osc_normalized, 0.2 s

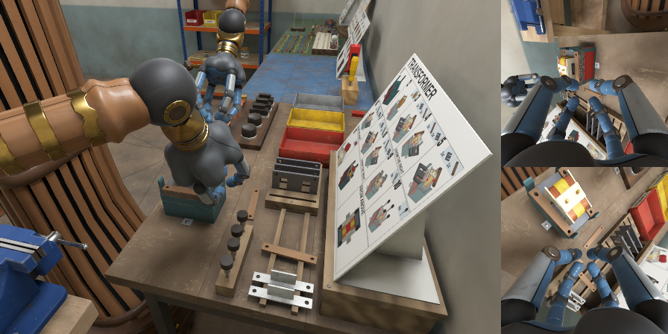R 570 -132 162, -1 51 -86, 98 18 10, 21, tips 0 -20 179, 20 0 179, 0 20 179, -20 0 179. L 449 103 184, 6 -71 -71, -75 44 -50, 35, tips 0 27 179, 28 0 179, 0 -28 179, -27 0 179. Base. Camera 788 -573 542, -27 77 -58, 95 32 0

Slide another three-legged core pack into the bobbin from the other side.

[0.118, 0.139, -0.020, -0.074, 0.092, -0.183, 0.78, 0.000, 0.000, 0.000, 0.000, 0.000, 0.000, 0.000, 0.000, 0.000, 0.000, 0.000, 0.000, -0.007, 0.005, 0.004, 0.000, 0.000, 0.000, 0.64, 0.000, 0.000, 0.000, 0.000, 0.000, 0.000, 0.000, 0.000, 0.000, 0.000, 0.000, 0.000, 0.000, 0.000, 0.000]
